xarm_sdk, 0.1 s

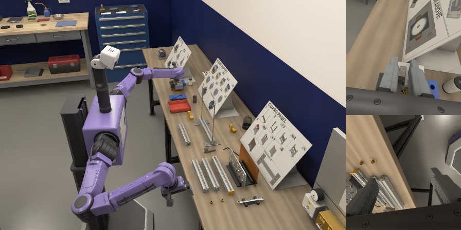R 417 -418 117, 32 29 -90, -94 -1 -34, 94. L 441 837 96, -14 84 -53, 99 17 0, 21. Base. Camera 365 -1338 1138, 2 84 -54, 100 -4 -2
right.set_servo_cartesian([417.0, -418.2, 116.6, -159.2, 15.3, -83.3])
right.set_gripper_position(850)
left.set_servo_cartesian([441.0, 836.6, 95.6, -179.9, -57.9, 99.4])
left.set_gripper_position(192)
base.move(0.0, 0.0, 0.0)

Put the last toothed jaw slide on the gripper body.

right.set_servo_cartesian([416.7, -418.7, 116.5, -159.2, 15.3, -83.4])
left.set_servo_cartesian([445.5, 807.4, 132.4, -179.8, -57.9, 96.4])
